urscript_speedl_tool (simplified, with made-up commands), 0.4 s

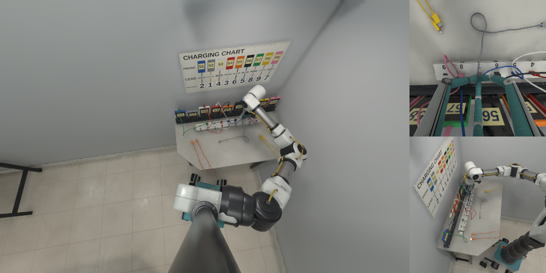R 285 997 539, 0 100 4, -92 -1 39, 0, tips 0 -4 201, 6 5 200, -5 5 200. Base. Camera 1078, 0 93 36, 100 0 0

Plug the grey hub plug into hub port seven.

speedl(in_tool([0.000, 0.001, 0.005, 0.00, 0.00, 0.00]), a=5)
rq_move(211)
set_thumb([0.000, 0.010, -0.007])
set_index([-0.011, -0.007, -0.006])
set_middle([0.011, -0.007, -0.009])
set_base([0.000, 0.000, 0.000])
